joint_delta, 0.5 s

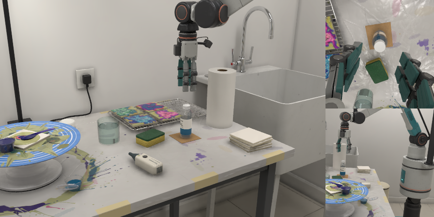R joints -15 35 121 0 90 127, 680 174 210, 0 0 -100, -93 37 0, 68. Torso joints 77. Camera -336 911 534, 80 -50 -32, -53 -85 0

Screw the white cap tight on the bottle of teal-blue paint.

R500482469500499500502
